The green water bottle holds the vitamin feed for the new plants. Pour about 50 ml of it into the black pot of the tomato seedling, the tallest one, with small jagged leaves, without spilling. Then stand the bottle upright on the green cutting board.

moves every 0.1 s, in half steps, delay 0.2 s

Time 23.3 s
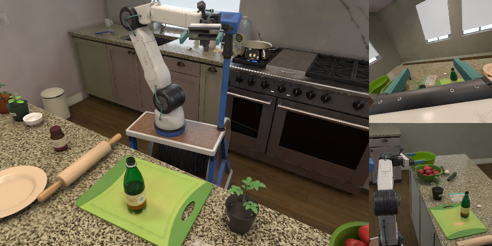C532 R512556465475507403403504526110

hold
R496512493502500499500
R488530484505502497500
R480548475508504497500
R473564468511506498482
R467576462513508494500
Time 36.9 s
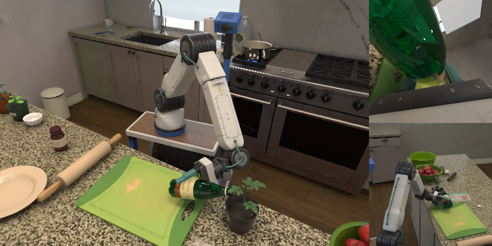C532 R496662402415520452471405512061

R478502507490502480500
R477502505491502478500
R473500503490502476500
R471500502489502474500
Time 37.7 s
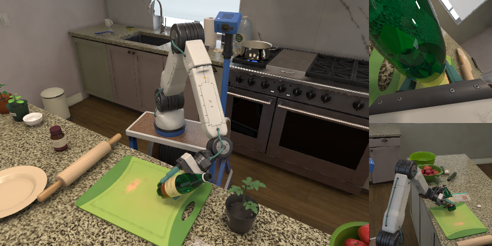C532 R485663404424540449442423527061

R471494492486506474500
R469492491486506474500
R469492491486504474500
R469492491484504475500
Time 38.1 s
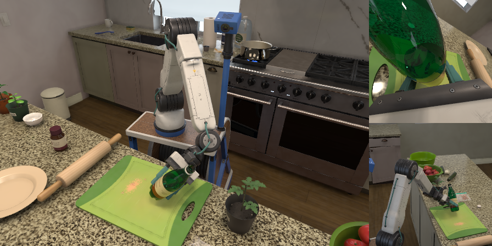C532 R479662402431550448429439536061

R469492491484506475500
R468490490486506474500
R468490490485506472500
R466492488482506471500
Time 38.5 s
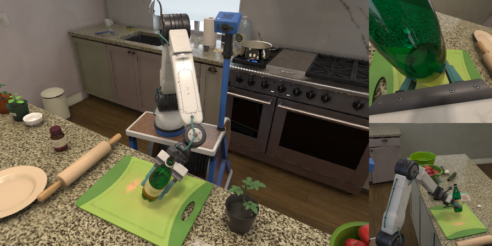C532 R472661400440557444420459544060

R468496490481504474500
R469502491485504476500
R474512493486504478500
R477520493487504482500
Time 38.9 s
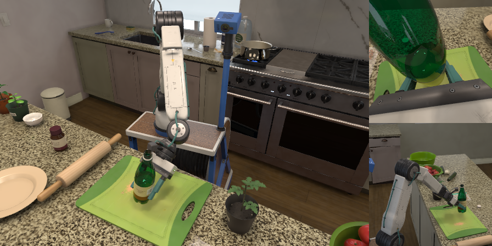C532 R464659397450562439416483551060

R485530495491504489500
R492534498496502493500
R497528499
R498518501500500500534
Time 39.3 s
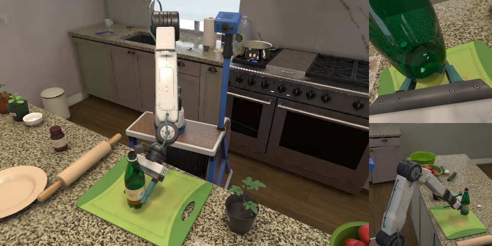C532 R460664395457562435416499555060

R500510500500500500500
hold
hold
hold
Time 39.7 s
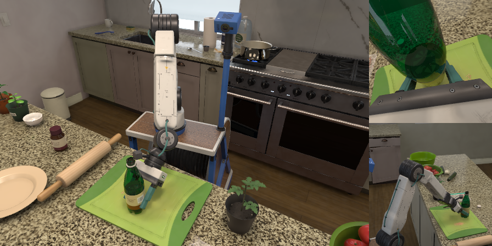C532 R459669395457563435416500555061

hold
hold
hold
R509488514
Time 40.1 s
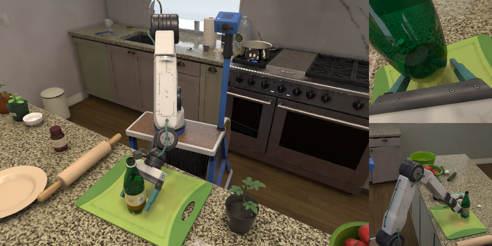C532 R459669395458563435416500555094

R519474526
R526462538
R530458545
R534452550
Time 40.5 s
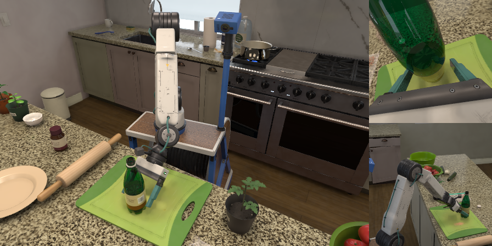C532 R461666398458563435416500555094

R534452550
R529458543
R522468536
R516476525
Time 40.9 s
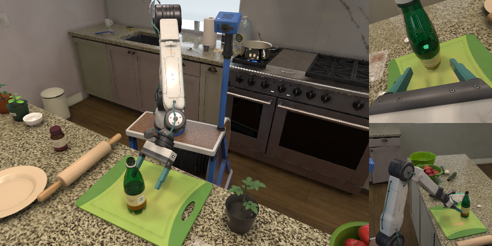C532 R468656409457562435416500555094

R511482517
hold
hold
R500500500
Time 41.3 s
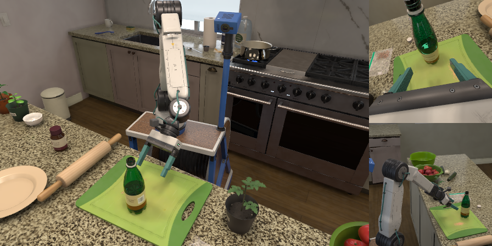C532 R472650415457563435416500555094

hold
hold
hold
hold
